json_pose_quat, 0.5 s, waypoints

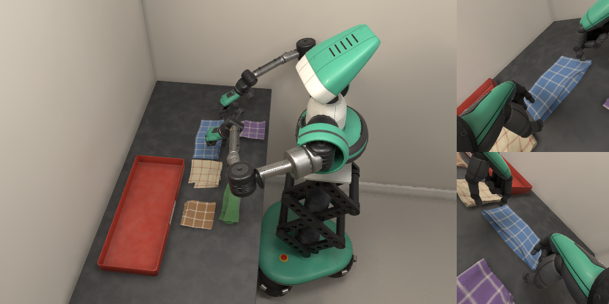R 458 -199 921, -2 7 -100, 91 41 1, 25, tips 15 19 124, 15 75 125, 6 44 75, -10 40 66, -22 39 60. L 468 -4 923, -4 -11 -99, -97 24 1, 25, tips 15 -19 124, 15 -75 125, 7 -44 75, -10 -40 66, -21 -40 59. Base. Camera 150 1208 2229, 15 -66 -74, -98 -21 0
{"right": {"position": [0.458, -0.199, 0.921], "rotation": [0.028, -0.542, -0.840, -0.024], "gripper": 0.025, "thumb": [0.015, 0.019, 0.124], "index": [0.015, 0.075, 0.125], "middle": [0.006, 0.044, 0.075], "ring": [-0.010, 0.040, 0.066], "little": [-0.022, 0.039, 0.060]}, "left": {"position": [0.468, -0.004, 0.923], "rotation": [0.049, 0.617, -0.785, 0.033], "gripper": 0.025, "thumb": [0.015, -0.019, 0.124], "index": [0.015, -0.075, 0.125], "middle": [0.007, -0.044, 0.075], "ring": [-0.010, -0.040, 0.066], "little": [-0.021, -0.040, 0.059]}, "base": [0.000, 0.000, 0.000]}

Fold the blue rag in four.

{"right": {"position": [0.466, -0.164, 0.933], "rotation": [-0.044, -0.293, -0.955, 0.015], "gripper": 0.028, "thumb": [0.016, 0.018, 0.124], "index": [0.015, 0.076, 0.125], "little": [-0.021, 0.039, 0.060]}, "left": {"position": [0.520, -0.024, 0.935], "rotation": [0.018, 0.379, -0.925, 0.001], "gripper": 0.028, "thumb": [0.015, -0.017, 0.124], "index": [0.015, -0.076, 0.125], "little": [-0.021, -0.040, 0.058]}}
